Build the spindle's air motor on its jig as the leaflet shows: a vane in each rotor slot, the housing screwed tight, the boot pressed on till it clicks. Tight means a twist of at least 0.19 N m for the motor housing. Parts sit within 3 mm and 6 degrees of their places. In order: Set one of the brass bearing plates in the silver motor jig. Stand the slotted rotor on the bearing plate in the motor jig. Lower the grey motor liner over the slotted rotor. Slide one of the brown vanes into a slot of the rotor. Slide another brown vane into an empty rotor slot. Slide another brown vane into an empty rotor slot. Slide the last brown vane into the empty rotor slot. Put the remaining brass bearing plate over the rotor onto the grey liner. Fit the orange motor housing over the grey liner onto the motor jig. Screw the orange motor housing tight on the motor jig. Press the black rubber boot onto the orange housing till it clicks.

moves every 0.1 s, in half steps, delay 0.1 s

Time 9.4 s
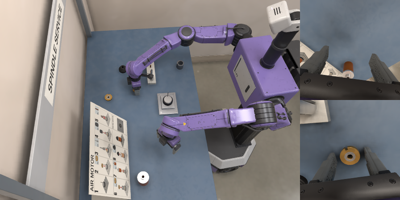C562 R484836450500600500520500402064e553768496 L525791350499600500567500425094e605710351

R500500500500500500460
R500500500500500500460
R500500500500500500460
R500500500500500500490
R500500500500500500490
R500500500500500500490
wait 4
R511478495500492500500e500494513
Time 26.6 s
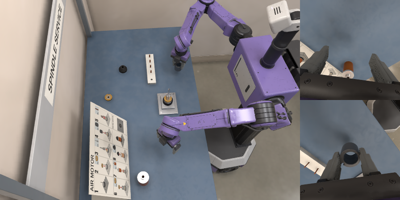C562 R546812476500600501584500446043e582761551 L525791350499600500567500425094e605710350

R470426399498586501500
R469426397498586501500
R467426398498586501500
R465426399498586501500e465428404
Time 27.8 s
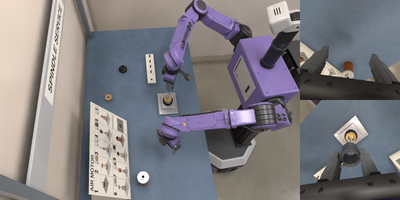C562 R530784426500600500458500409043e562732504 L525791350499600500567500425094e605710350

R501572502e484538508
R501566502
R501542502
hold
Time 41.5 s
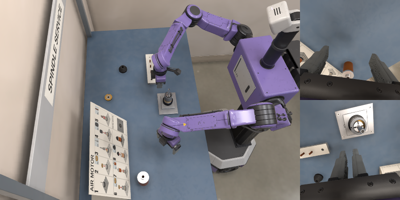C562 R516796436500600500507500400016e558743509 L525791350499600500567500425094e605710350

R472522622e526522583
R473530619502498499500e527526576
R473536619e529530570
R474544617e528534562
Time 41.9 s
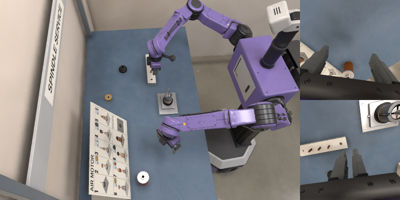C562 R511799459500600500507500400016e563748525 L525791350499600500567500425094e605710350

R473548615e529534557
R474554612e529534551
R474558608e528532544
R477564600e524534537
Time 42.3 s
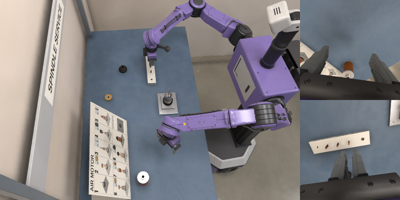C562 R506808480500600500508500400016e568754536 L525791350499600500567500425094e605711350

R480566587
R485562562
R493552537
R498532514
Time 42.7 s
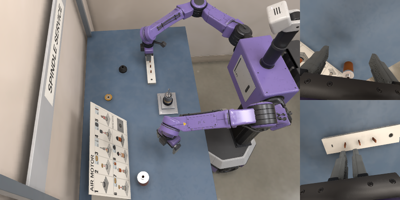C562 R502820496501600500508500400016e572760542 L525791350499600500567500425094e605710350

hold
hold
hold
hold
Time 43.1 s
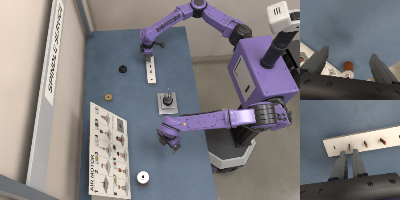C562 R502824498500600500508500400016e572761542 L525791350499600500567500425094e605710350

hold
R500512500
R502522499
R502522499
R499514498
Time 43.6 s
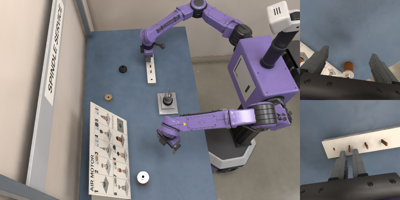C562 R502827498500600500508500400016e572762542 L525791350499600500567500425094e605710350

hold
R500502500
hold
R500500500500500500484
hold
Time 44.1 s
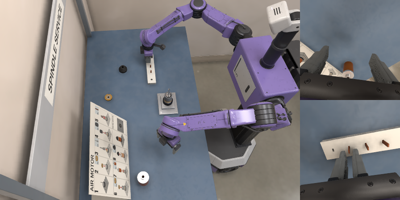C562 R502828498500600500508500400016e572762542 L525791350499600500567500425094e605710350

hold
R502500499
hold
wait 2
R500482500
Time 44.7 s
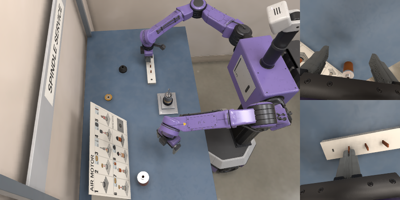C562 R502828498500600500508500400002e572762542 L525791350499600500567500425094e605710350

R500464500
R502448495500498500500e504490503
R507442486500492500500
R516440459500478500500
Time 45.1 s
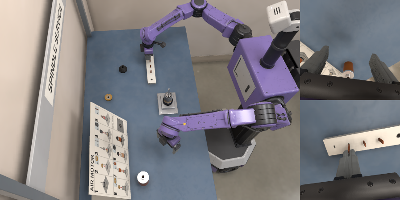C562 R502821497500600500508500400002e573761543 L525791350499600500567500425094e605710350

R525438432500464500500
R535436406500450500500
R541436392500442500500e475478466
R543438386500438500500
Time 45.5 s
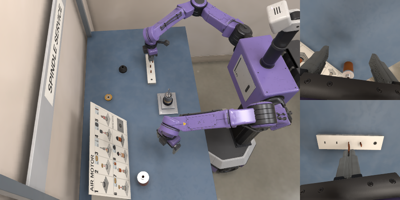C562 R507809485500600500532500405002e571757540 L525791350500600500567500425094e605710350

R545442385500438500500
R545442385499438498500
R544442384499438498500e469472440
R544442384500436500500e467478431
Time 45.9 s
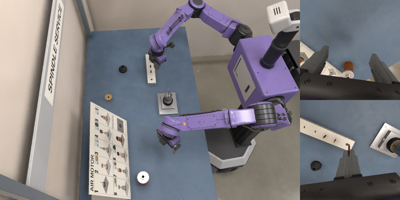C562 R516797461500600500570500429002e564750529 L525791350499600500567500425094e605710350

R546444383500436500500e469478426
R546444383500438500500e473476420
R544444384500438500500e477474414
R542448389500440500500e480480412
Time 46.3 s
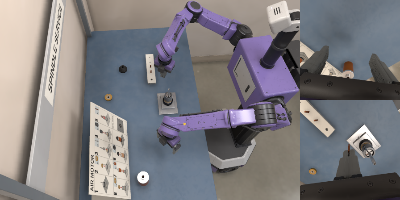C562 R523788442500600501591500458002e560747518 L525791350499600500567500425094e605710350

R540456394498442501500
R537478405498448501500
R532504418497456499500
R523538440500468500500e487532455
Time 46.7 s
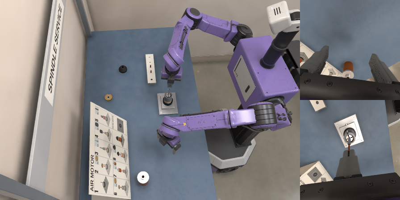C562 R531781423500600500600500493002e557743502 L525791350499600500567500425094e605710350

R514564464500480500500
R508572485500488500500
R505564502
R501550520498496501500
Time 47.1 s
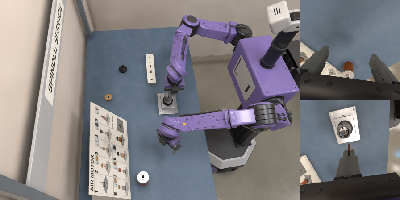C562 R533792416500600501600500506002e555750496 L525791350499600500567500425094e605710350

R499538531
R500520527
hold
R499502503
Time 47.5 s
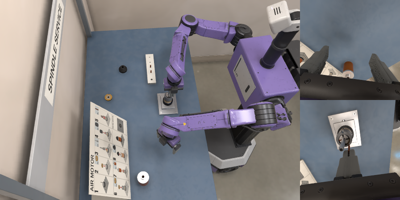C562 R533798421499600500600501508002e555754501 L525791350499600500567500425094e605710350

Re499506498
hold
hold
R492504502
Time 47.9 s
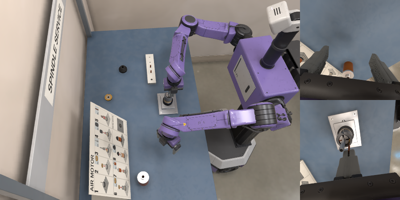C562 R533798421500600500600500508002e554755501 L525791350499600500567500425094e605711350

R486510502
R483514501502502499500
R486516502
R492514502
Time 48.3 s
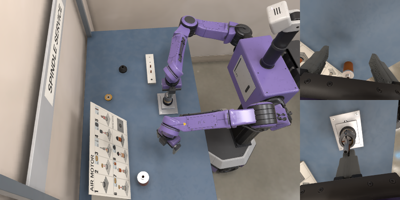C562 R531800421500600500600500507002e554756501 L525791350499600500567500425094e605710350

R498512501
R500508500
hold
hold
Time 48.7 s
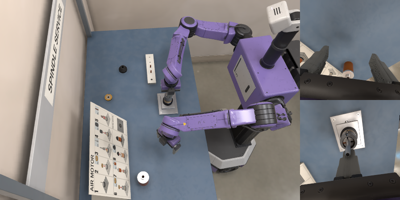C562 R530802421500600501600500507002e554757501 L525791350499600500567500425094e605711350

hold
R500508500
R500516500
R500522500e498520501
R501522502
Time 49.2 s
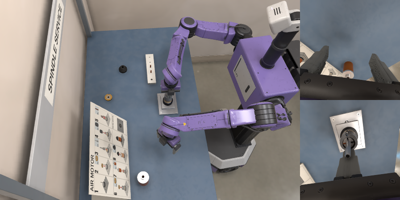C562 R530805421500600501600500507002e554759501 L525791350499600500567500425094e605710350

R501522502
R500522500
R502516499
hold
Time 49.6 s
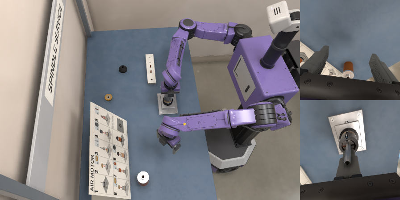C562 R530808421500600501600500507002e554761501 L525791350499600500567500425094e605710350

hold
hold
R500498500500500500514
hold
hold
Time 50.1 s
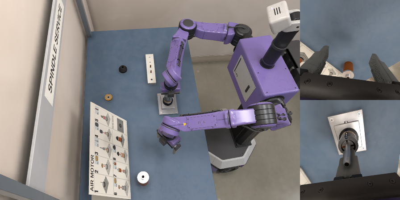C562 R530809421500600501600500507014e554761501 L525791350499600500567500425094e605710350

hold
hold
hold
R501482493
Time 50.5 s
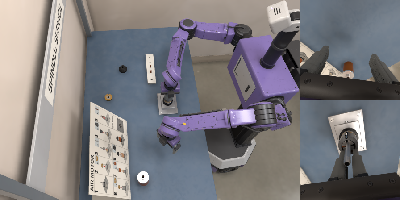C562 R530809421500600501600500507016e554761501 L525791350499600500567500425094e605710350

R501462484
R502444472e501470475
R502438472500498500500e502468472
R500428487500494500500e504464480
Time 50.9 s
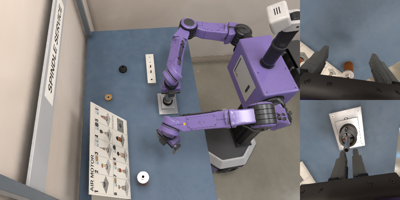C562 R530802418500600500600500507016e554758498 L525791350499600500567500425094e605710350

R495424507500488500500
R488440539500476500500
R482464564500462500500
R474492585499448498500e504528569
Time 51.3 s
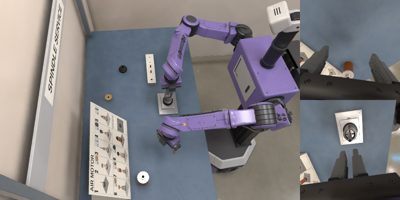C562 R529789422500600500598500521016e555751500 L525791350499600500567500425094e605710350

R470512599499440498500e505546575
R466532609500432500500e510560582
R465546617500428500500e516568585
R465556621502426499500e525574581 Le498502501
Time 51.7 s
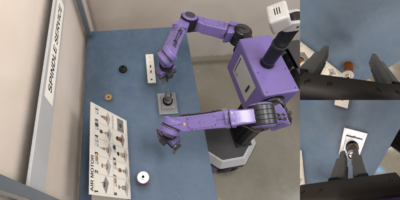C562 R523792439500600499584500554016e556758511 L525791350499600500567500425094e605710350

R463558622503426501500e533574578
R463562622503424501500
R463558622501424502500e543552571
R465562621502426499500e545540567
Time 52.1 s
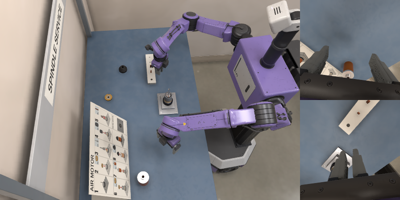C562 R516803461500600500549500587016e561771526 L525791350499600500567500425094e605710350

R466564618500428500500e545530561
R469568606500434500500e539534545
R472570591501442502500e535530536
R482564564501460502500e525520526
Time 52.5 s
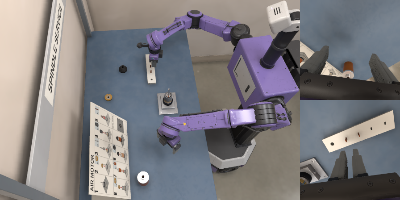C562 R510815482500600499507501600016e569778537 L525791350499600500567500425094e605710350

R489552536501476502500e517510516
R496532515e508506507
hold
hold
